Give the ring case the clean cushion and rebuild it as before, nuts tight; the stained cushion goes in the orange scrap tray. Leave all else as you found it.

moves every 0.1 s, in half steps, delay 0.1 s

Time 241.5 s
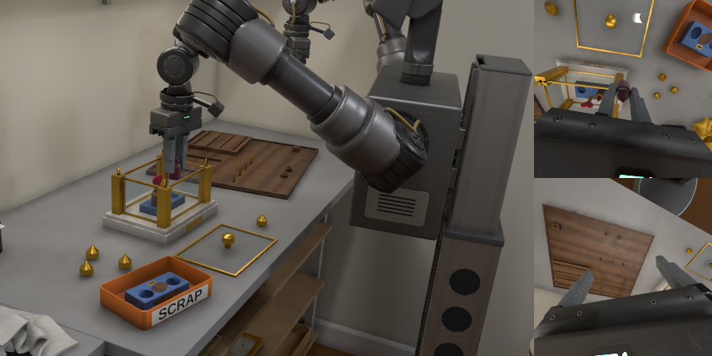C519 R519581664500600500523500403110e570508703 L457606562501600500451500413025e479523506

L483502599500492502500e493506598
L485500587500494502500e497508587
L488504574500494500500e500512577
L489508568502494500500e503512568
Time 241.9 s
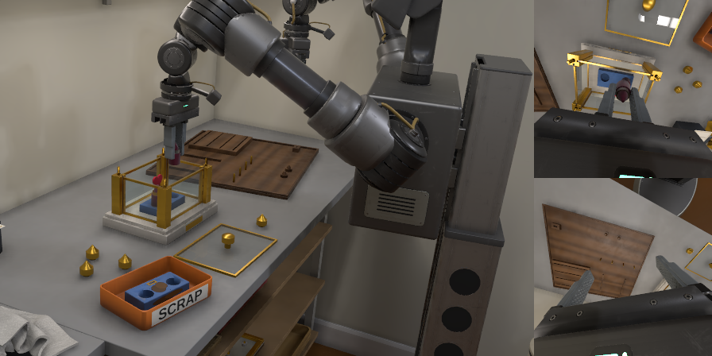C519 R519581664500600500523500403110e570508703 L454607582500600499456500410025e478524526

L490520560
L492534549500498502500
L496552529500498502500
L497566510
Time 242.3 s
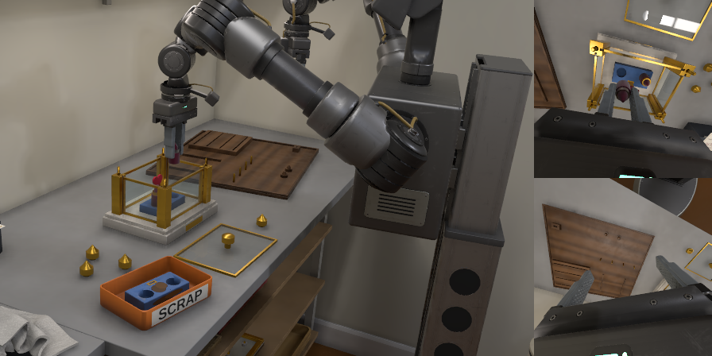C519 R519581664500600500523500403110e570508703 L453612592500600500458500409025e478528535

L498568498
L499562496
L502552500
L502538502
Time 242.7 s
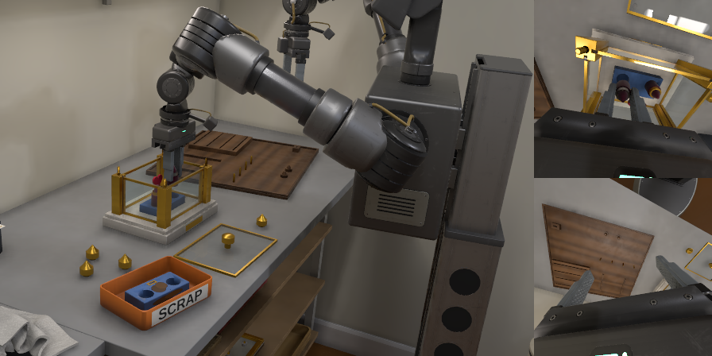C519 R519581664500600500523500403110e570508703 L452628593500600500458500409025e473539537

L500520500
hold
hold
hold
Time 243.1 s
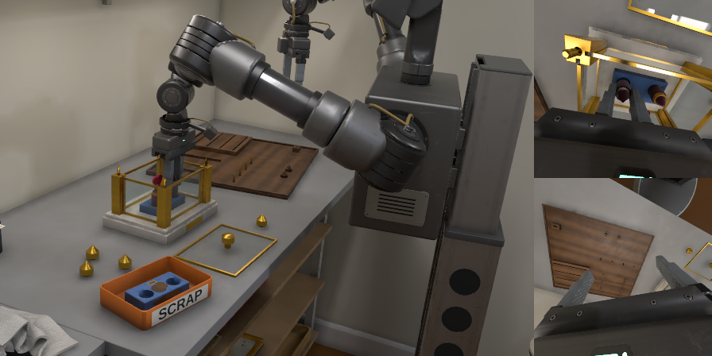C519 R519581664500600500523500403110e570508703 L452630593500600500458500409025e472541537

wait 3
L502500500
L504504499
L504508497
L502510498
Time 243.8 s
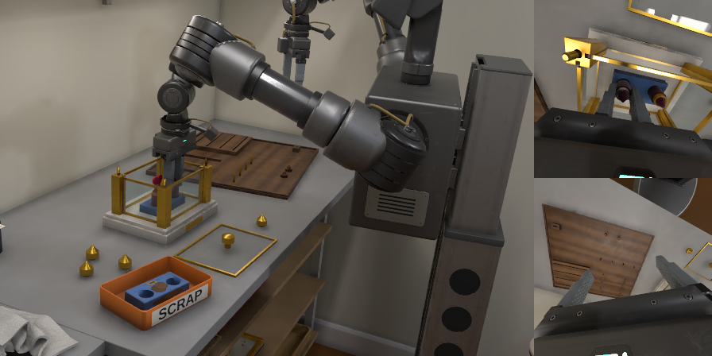C519 R519581664500600500523500403110e570508703 L453631592500600500458500409025e472541537

L500510500e500500502
L500510500
L500510500
L500510500
